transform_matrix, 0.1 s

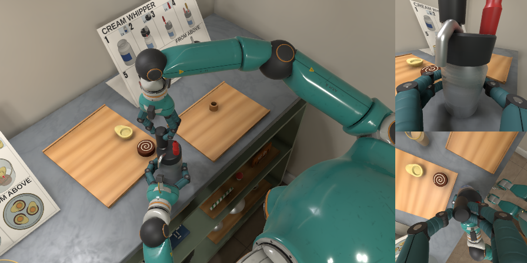R 498 128 202, 0 0 -100, -84 -54 -1, 22, tips 0 -21 145, 12 19 146, -12 18 147. L 476 128 55, 65 -73 -19, -75 -67 0, 65, tips 0 44 145, 12 -38 146, -12 -38 146. Base. Camera -25 463 963, 47 -42 -78, -67 -74 -1
right matrix: 0.539 -0.842 0.004 0.498 -0.842 -0.539 0.003 0.128 0.000 -0.005 -1.000 0.202; gripper: 0.022; thumb: 0.000 -0.021 0.145; index: 0.012 0.019 0.146; middle: -0.012 0.018 0.147
left matrix: 0.124 -0.746 0.654 0.476 -0.140 -0.666 -0.733 0.128 0.982 0.000 -0.187 0.055; gripper: 0.065; thumb: 0.000 0.044 0.145; index: 0.012 -0.038 0.146; middle: -0.012 -0.038 0.146
base: 0.000 0.000 0.000

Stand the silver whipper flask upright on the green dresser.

right matrix: 0.046 -0.999 0.005 0.499 -0.999 -0.046 0.000 0.128 0.000 -0.005 -1.000 0.203; gripper: 0.008; thumb: 0.000 0.004 0.134; index: 0.012 0.001 0.139; middle: -0.012 -0.003 0.139
left matrix: 0.127 -0.747 0.653 0.476 -0.140 -0.665 -0.733 0.128 0.982 0.002 -0.189 0.054; gripper: 0.050; thumb: 0.000 0.016 0.140; index: 0.012 -0.016 0.141; middle: -0.012 -0.015 0.142
